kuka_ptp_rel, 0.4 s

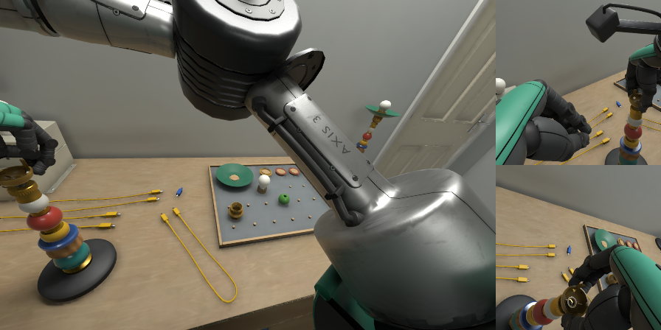R joints 134 -4 -103 71 94 -111 124, 527 44 273, 0 -1 -100, 51 -86 1, 30, tips 14 22 124, 24 67 125, 6 67 125, -10 43 56, -22 42 51. L joints 75 46 -23 81 107 -88 -4, 564 209 317, -23 -57 -79, -73 63 -25, 0, tips 14 -43 124, 22 -52 126, 4 -52 125, -12 -51 122, -28 -53 109. Torso joints 163. Base. Head -41 24. Camera 173 -60 472, 58 -60 -55, -64 -76 15

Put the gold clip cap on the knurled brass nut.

R: PTP_REL {A1 0.49, A2 -5.96, A3 -5.07, A4 -10.84, A5 8.11, A6 -4.10, A7 7.29}
R: GRIP(14.9)
L: PTP_REL {A1 0.02, A2 -0.03, A3 -0.02, A4 -0.06, A5 -0.02, A6 -0.01, A7 -0.03}
